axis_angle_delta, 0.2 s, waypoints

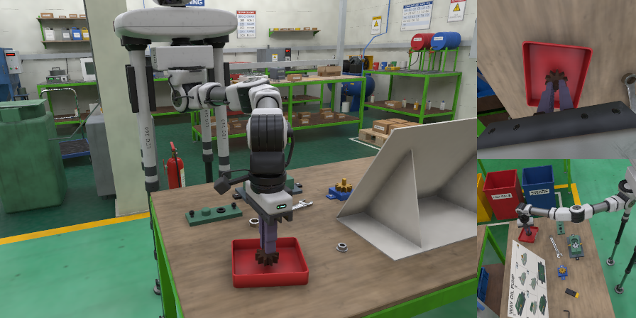R 923 -2 51, 1 0 -100, -100 -1 -1, 11. Base. Camera 1435 -237 414, -90 31 -31, 34 94 -3

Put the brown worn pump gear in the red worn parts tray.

position: -0.1 0.0 -0.1; rotation: -0.65 -0.61 -0.46 0.1; gripper: 2.8
base: 0.0 0.0 0.0
